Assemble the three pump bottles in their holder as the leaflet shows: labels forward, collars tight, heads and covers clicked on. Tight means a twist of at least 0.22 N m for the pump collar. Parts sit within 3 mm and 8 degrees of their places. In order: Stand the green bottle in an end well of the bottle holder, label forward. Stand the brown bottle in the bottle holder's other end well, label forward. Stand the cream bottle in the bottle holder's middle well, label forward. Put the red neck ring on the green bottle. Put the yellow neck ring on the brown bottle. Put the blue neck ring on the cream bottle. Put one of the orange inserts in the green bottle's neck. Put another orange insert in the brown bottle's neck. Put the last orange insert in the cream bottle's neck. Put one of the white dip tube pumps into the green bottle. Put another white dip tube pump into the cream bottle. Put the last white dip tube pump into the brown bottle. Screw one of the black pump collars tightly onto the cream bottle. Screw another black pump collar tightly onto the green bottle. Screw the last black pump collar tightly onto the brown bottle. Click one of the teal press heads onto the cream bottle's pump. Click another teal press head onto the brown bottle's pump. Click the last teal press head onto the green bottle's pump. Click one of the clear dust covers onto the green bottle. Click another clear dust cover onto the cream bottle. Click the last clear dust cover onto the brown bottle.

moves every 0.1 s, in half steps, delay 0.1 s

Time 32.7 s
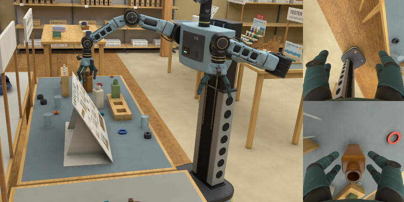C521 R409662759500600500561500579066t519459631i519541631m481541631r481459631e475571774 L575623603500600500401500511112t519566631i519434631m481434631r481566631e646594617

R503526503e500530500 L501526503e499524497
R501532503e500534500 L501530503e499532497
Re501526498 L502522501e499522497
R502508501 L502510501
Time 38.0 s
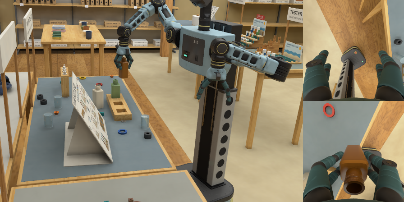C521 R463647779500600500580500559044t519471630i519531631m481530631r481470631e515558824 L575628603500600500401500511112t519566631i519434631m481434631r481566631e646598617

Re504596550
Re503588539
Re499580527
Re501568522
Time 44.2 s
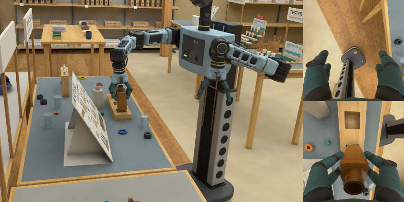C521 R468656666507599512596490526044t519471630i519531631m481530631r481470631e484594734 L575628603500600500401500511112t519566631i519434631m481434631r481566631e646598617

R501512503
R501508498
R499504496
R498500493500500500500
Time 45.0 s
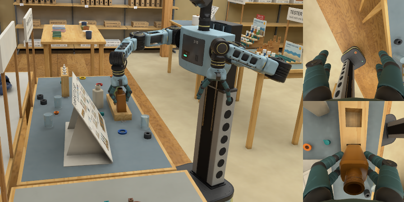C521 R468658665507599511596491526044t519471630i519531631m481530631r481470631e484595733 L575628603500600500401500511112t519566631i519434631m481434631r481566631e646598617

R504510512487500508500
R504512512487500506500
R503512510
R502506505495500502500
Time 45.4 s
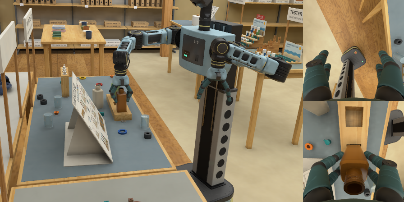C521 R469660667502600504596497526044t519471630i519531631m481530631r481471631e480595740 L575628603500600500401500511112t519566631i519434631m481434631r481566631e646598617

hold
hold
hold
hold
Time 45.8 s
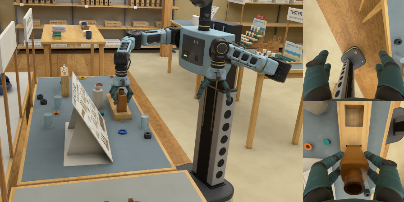C521 R469660667501600503596498526044t519471630i519531631m481530631r481471631e480595740 L575628603500600500401500511112t519566631i519434631m481434631r481566631e646598617

R502508505497500501500
R504518508495500502500
R504524508495500502500
R502524507t500514497i500476493m500477494r500522494
R501516504t500505500i500492499m500492499r500508499
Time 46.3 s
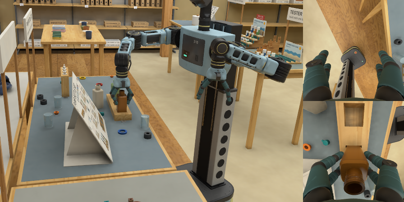C521 R469664667500600501596499526044t519471630i519531631m481530631r481471631e479597742 L575628603500600500401500511112t519566631i519434631m481434631r481566631e646598617

Rt500499500i500501500m500501500r500499500
Rt500497500i500503500m500503500r500497500
Rt500495500i500505500m500505500r500495500
Rt500490500i500509500m500509500r500490500
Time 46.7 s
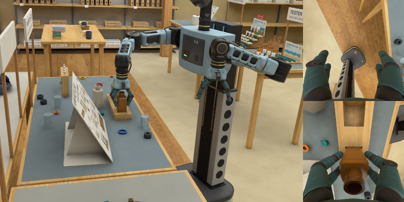C521 R469665668500600501596500526049t519469631i519534631m481533631r481468631e479597742 L575628603500600500401500511112t519566631i519434631m481434631r481566631e646598617

Ri500507500
Rt500495500i500504500m500505500r500495500
hold
hold
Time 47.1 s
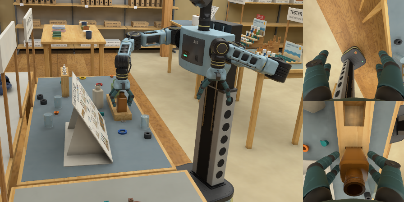C521 R469665668500600501596500526064t519460631i519540631m481540631r481460631e479597742 L575628603500600500401500511112t519566631i519434631m481434631r481566631e646598617

R501496503
R501484503
R501468503t500499500i500501500m500501500r500499500
R501436504
R498406506500494500500
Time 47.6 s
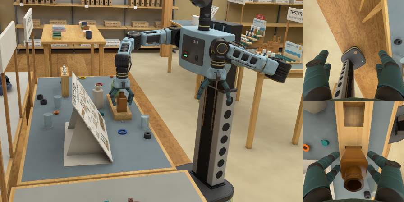C521 R469662668500600501596499526064t519460631i519540631m481541631r481460631e479595743 L575628603500600500401500511112t519566631i519434631m481434631r481566631e646598617

R490388511500466500500
R478384520500432500500
R460400535500408500500
R447420547500396500500
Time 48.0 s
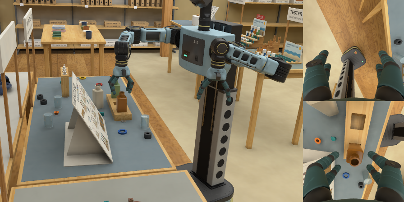C521 R467643669500600500587500549065t519459631i519541631m481541631r481459631e478587746 L575628603500600500401500511112t519566631i519434631m481434631r481566631e646598617

R437442554501392498500
R433460557501392498500
R434472555500396500500
R437482554499402502500
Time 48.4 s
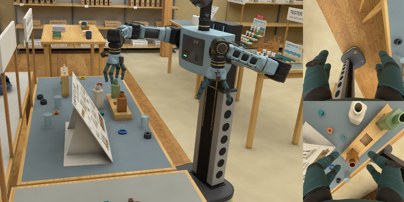C521 R456634678501600500540499591065t519459631i519541631m481541631r481459631e476584753 L575628603500600500401500511112t519566631i519434631m481434631r481566631e646598617

R442488552499410502500
R447492547500420500500
R454496541500432500500
R457498538500442500500
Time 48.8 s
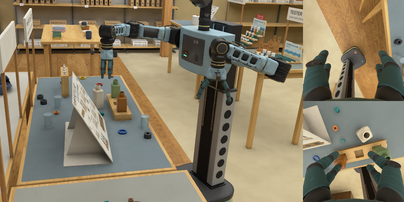C521 R446632686500600500489500599065t519459631i519541631m481541631r481459631e475584757 L575628603500600500401500511112t519566631i519434631m481434631r481566631e646598617

R458502536500446500500
R455506539499446502500
R457518538499446502500
R462532536499448502500
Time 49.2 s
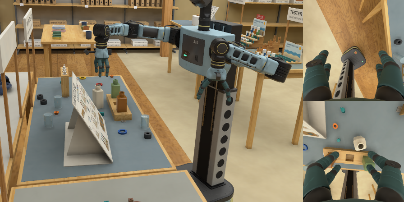C521 R438632693500600500457500590065t519459631i519541631m481541631r481459631e474585760 L575628603500600500401500511112t519566631i519434631m481434631r481566631e646598617

R475544523500462500500
R487548512
R496540505500492500500
R501528503
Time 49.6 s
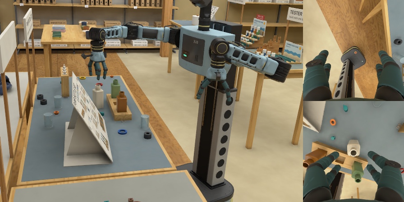C521 R434640696500600500439500579065t519459631i519541631m481541631r481459631e474589761 L575628603500600500401500511112t519566631i519434631m481434631r481566631e646598617

R503514503
hold
hold
R501500503
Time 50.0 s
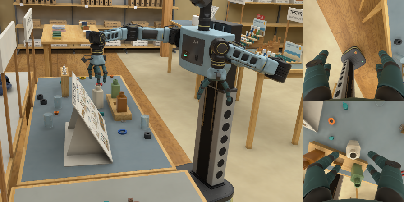C521 R434642696500600500438500579065t519459631i519541631m481541631r481459631e474589762 L575628603500600500401500511112t519566631i519434631m481434631r481566631e646598617

hold
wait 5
R501500503500490500500
R501500503500480500500
R501498503499458502500
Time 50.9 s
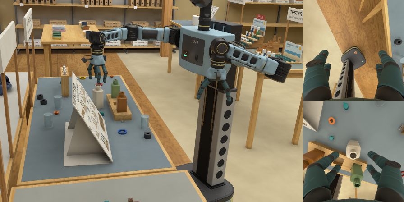C521 R434643696500600500435500576065t519459631i519541631m481541631r481459631e474590761 L575628603500600500401500511112t519566631i519434631m481434631r481566631e646598617

R501498503499438502500
R501498503500418500500
R503500503500404500500
R503500503500398500500
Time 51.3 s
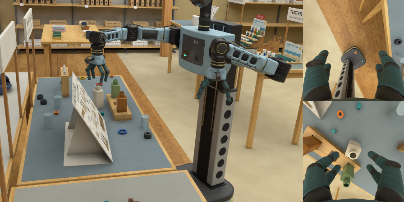C521 R434642696500600500408500540065t519459631i519541631m481541631r481459631e474590762 L575628603500600500401500511112t519566631i519434631m481434631r481566631e646598617

R501500503498398499500
R501498503500404500500
R501498503500412500500
R501500503500424500500
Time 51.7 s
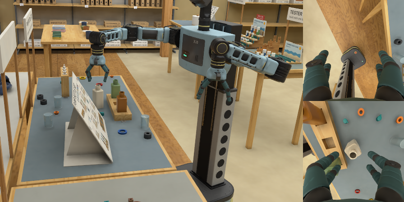C521 R434642696500600500402500483065t519459631i519541631m481541631r481459631e473590762 L575628603500600500401500511112t519566631i519434631m481434631r481566631e646598617

R501500503500434500500
R501500503500448500500e501492496
R503498503500458500500
R503498503500470500500
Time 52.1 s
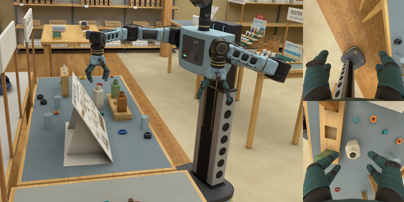C521 R434643696500600500413500450065t519459631i519541631m481541631r481459631e474589762 L575628603500600500401500511112t519566631i519434631m481434631r481566631e646599617

R501498504500480500500
hold
hold
hold
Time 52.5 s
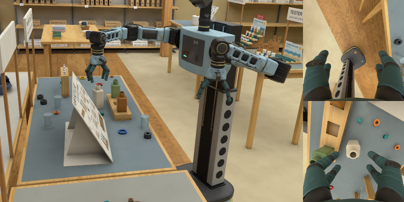C521 R434642696500600500418500443065t519459631i519541631m481541631r481459631e474589762 L575628603500600500401500511112t519566631i519434631m481434631r481566631e646599617

hold
hold
hold
R504500501
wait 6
R501514503
R501536503
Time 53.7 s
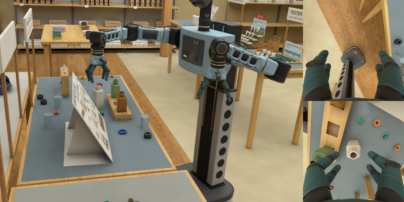C521 R434643696500600500418500443065t519459631i519541631m481541631r481459631e474589762 L575628603500600500401500511112t519566631i519434631m481434631r481566631e646599617

R501568503
R501594503
R501600503
R501590503
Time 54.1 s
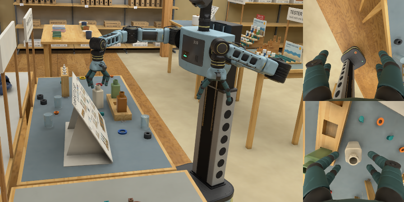C521 R434655696500600500418500443065t519459631i519541631m481541631r481459631e474595761 L575628603500600500401500511112t519566631i519434631m481434631r481566631e646599617

R501566503
R501544503
hold
R501508503
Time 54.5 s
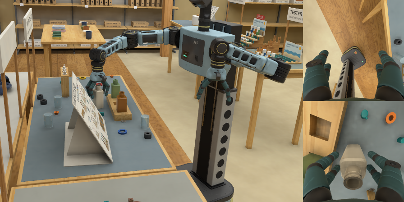C521 R434666696500600500418500443065t519459631i519541631m481541631r481459631e474599760 L575628603500600500401500511112t519566631i519434631m481434631r481566631e646599617

hold
Rt500506500i500495500m500495500r500505500
hold
Rm500495500r500505500
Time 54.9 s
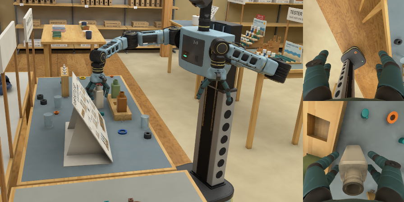C521 R434667696500600500418500443061t519462631i519539631m481539631r481461631e474600761 L575628603500600500401500511112t519566631i519434631m481434631r481566631e646599617

Rt500505500i500495500m500495500r500505500
Rt500505500i500495500m500495500r500505500
Rt500505500i500495500m500495500r500505500
Rt500505500i500495500m500495500r500505500
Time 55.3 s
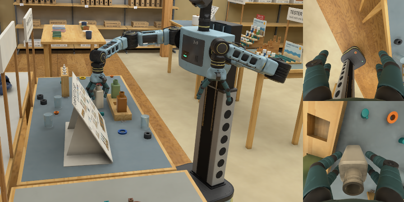C521 R434667696500600500418500443050t519468631i519534631m481534631r481466631e474600761 L575628603500600500401500511112t519566631i519434631m481434631r481566631e646599617

Rt500500501i500499500m500495500r500505500
Rm500499500r500501500
Rt500508499i500488498m500488498r500511498
R501500503t500516496i500476494m500477494r500522494
Rt500521493i500468489m500469489r500531489
hold
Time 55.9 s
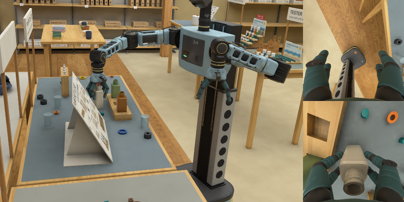C521 R434667696500600500418500443044t519471631i519531631m481531631r481470631e474600761 L575628603500600500401500511112t519566631i519434631m481434631r481566631e646599617

Rt500519494r500529490
hold
hold
R501488503
R501476503498504499500
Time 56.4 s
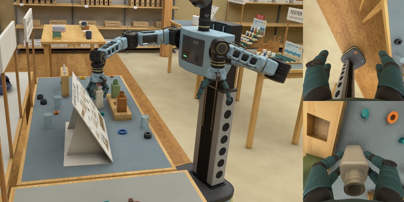C521 R434667696500600500418500443044t519471630i519531631m481530631r481470631e474599761 L575628603500600500401500511112t519566631i519434631m481434631r481566631e646599617

R503456503499522497500
R506442502499544497500
R515432501498570495500
R523430502498588493500
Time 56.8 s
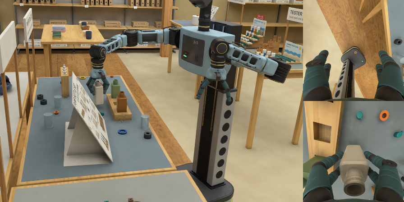C521 R435658696501600499407501462044t519471630i519531631m481530631r481470631e473596762 L575628603500600500401500511112t519566631i519434631m481434631r481566631e646599617

R534434501499600491500
R545442499500606489500
R553452499501608490500
R558464499502604488500
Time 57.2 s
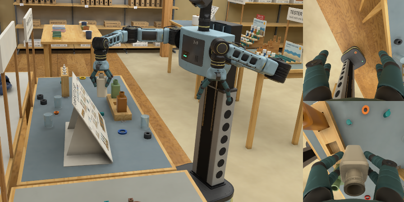C521 R442648695505600496403506523044t519471630i519531631m481530631r481470631e473592766 L575628603500600500401500511112t519566631i519434631m481434631r481566631e646599617

R558476499504596489500
R556484498504586489500
R549490498503574491500
R544494501503564492500
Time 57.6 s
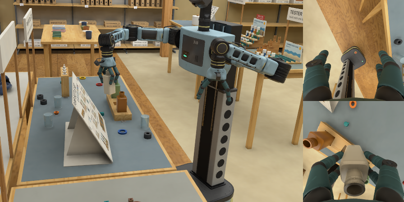C521 R452644695508600495429510570044t519471630i519531631m481530631r481470631e473591770 L575628603500600500401500511112t519566631i519434631m481434631r481566631e646599617

R542500500503556492500
R542504500503554492500
R538518501505556491500
R534532501505556491500e500508506
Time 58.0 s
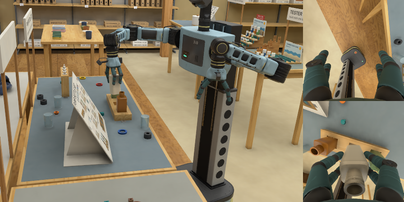C521 R459645694510599493457511590044t519471630i519531631m481530631r481470631e473592772 L575628603500600500401500511112t519566631i519434631m481434631r481566631e646599617

R523544502505542493500e500512500
R513548500501524496500e500512500
R506542502e501518498
R501528503e499512496
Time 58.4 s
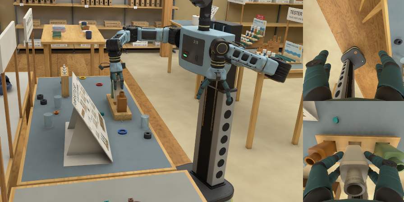C521 R462653694512599493475510596044t519471630i519531631m481530631r481470631e473594772 L575628603500600500401500511112t519566631i519434631m481434631r481566631e646598617

R501514503
hold
hold
hold
hold
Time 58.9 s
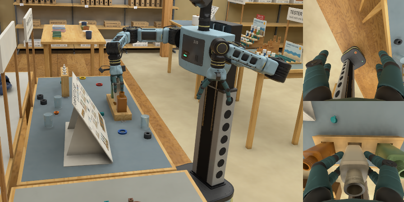C521 R462655694512599493475510596044t519471630i519531631m481530631r481470631e473595772 L575628603500600500401500511112t519566631i519434631m481434631r481566631e646599617

R501498503500502500500
hold
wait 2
R499502502
R500506500
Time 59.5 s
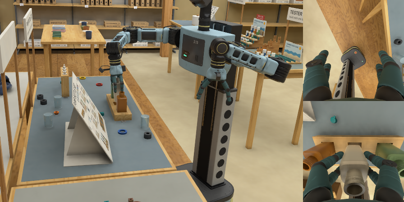C521 R462655694512599493476510597044t519471630i519531631m481530631r481470631e473595772 L575628603500600500401500511112t519566631i519434631m481434631r481566631e646599617

R500512500502498501500
R502514501
R501514503
R499510504
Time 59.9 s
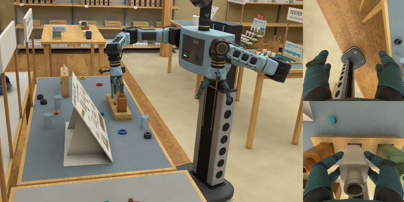C521 R462657694512599494475509596044t519471630i519531631m481530631r481470631e473595771 L575628603500600500401500511112t519566631i519434631m481434631r481566631e646599617

R494504504t500518495m500470489
R492502506
R491500507
R496502505501502503500
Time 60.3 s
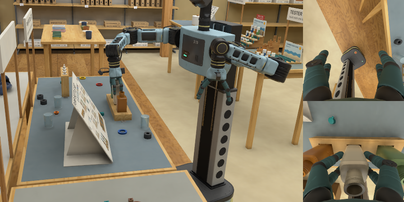C521 R460658694512599494475509596044t519471631i519531631m481530631r481470631e473596771 L575628603500600500401500511112t519566631i519434631m481434631r481566631e646599617

R503504503504500508500
R507506498507500511500
R509508499506500513500
R510510497507500511500
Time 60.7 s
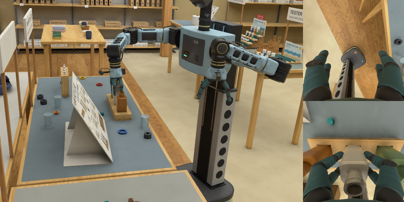C521 R461659694507600497475505597044t519471631i519531631m481530631r481470631e473595770 L575628603500600500401500511112t519566631i519434631m481434631r481566631e646598617

R507510498505500510500
R506506500504500508500
R504502501
hold
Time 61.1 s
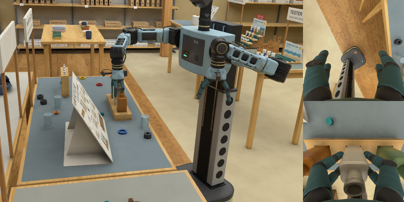C521 R462661693502600499474501597044t519471631i519531631m481530631r481470631e473595769 L575628603500600500401500511112t519566631i519434631m481434631r481566631e646598617

hold
R504510501501502503500
R506518500502502505500
R506524500
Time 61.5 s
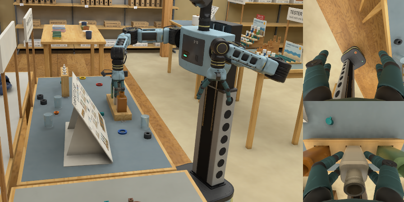C521 R462662693501600500475500597044t519471630i519531631m481530631r481470631e473596768 L575628603500600500401500511112t519566631i519434631m481434631r481566631e646598617

R504524499t500514497i500477493m500477493r500522494
R502516501502500501500t500505500i500492499m500492499r500508499
R501508503t500499500i500501500m500501500r500499500
Rt500497500i500503500m500503500r500497500
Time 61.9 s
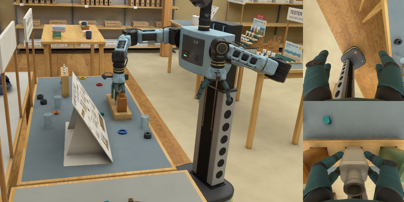C521 R463665693500600501475499597046t519470631i519532631m481532631r481469631e473597767 L575628603500600500401500511112t519566631i519434631m481434631r481566631e646598617

Rt500495500i500505500m500505500r500495500
Rt500490500i500509500m500509500r500490500
Ri500507500m500507500r500492500
Rt500495500i500504500
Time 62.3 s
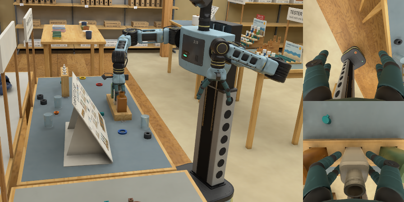C521 R463665693500600501475499597062t519461631i519539631m481539631r481462631e473597767 L575628603500600500401500511112t519566631i519434631m481434631r481566631e646599617

Rr500498500
hold
R501496503
R501488503
R501472503
R501446503
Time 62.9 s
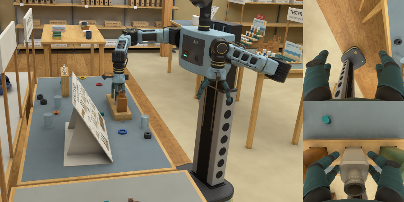C521 R463664693500600501475499597064t519460631i519540631m481540631r481460631e473596767 L575628603500600500401500511112t519566631i519434631m481434631r481566631e646599617

R499424502
R499412502
R499416502
R501434503
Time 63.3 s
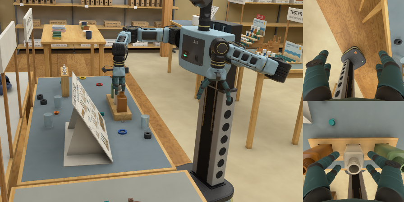C521 R463652693500600501475499597064t519460631i519540631m481540631r481460631e473591768 L575628603500600500401500511112t519566631i519434631m481434631r481566631e646599617

R501454503
R501474503
hold
hold
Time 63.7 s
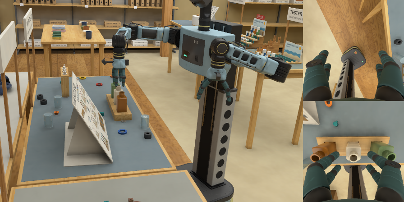C521 R463644693500600501475499597064t519460631i519540631m481540631r481460631e473589768 L575628603500600500401500511112t519566631i519434631m481434631r481566631e646598617

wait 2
Rt500496501i500504501m500504501r500496501
Rt500488502i500512502m500512502r500488502
Rt500481501i500521501m500520501r500479501
Rt500481499i500522499m500522499r500478499
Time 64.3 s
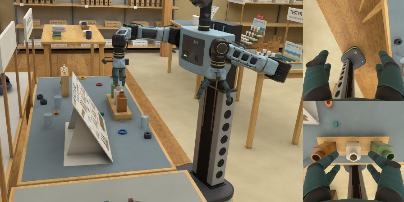C521 R463644693500600501475499597078t519452632i519547633m481547632r481453632e473589768 L575628603500600500401500511112t519566631i519434631m481434631r481566631e646599617

Rt500485498
hold
hold
Rt500499500
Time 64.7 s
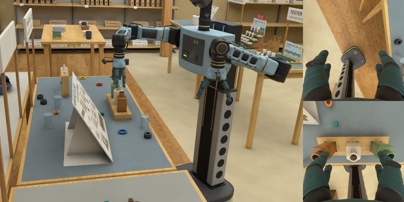C521 R463644693500600501475499597112t519434631i519565631m481565631r481435631e473589768 L575628603500600500401500511112t519566631i519434631m481434631r481566631e646599617

R500500506t500506500i500494500m500494500r500506500
R494500517t500513500i500488500m500488500r500512500
R487500536t500512500m500488500r500512500
R473498571t500512500i500489500m500489500r500511500
